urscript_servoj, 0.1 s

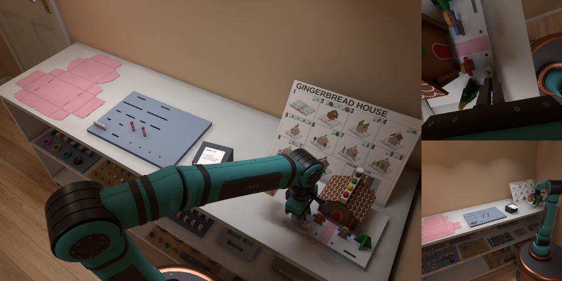R joints 49 -12 123 -8 65 -111, 347 -372 52, -6 -13 -99, -91 41 0, 5. Camera -227 -277 959, 66 21 -72, 25 -97 -5
servoj([0.8536, -0.2013, 2.1439, -0.1440, 1.1380, -1.9447])
rq_move(243)

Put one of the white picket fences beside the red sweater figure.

servoj([0.8535, -0.1972, 2.1549, -0.1448, 1.1227, -1.9426])
rq_move(254)
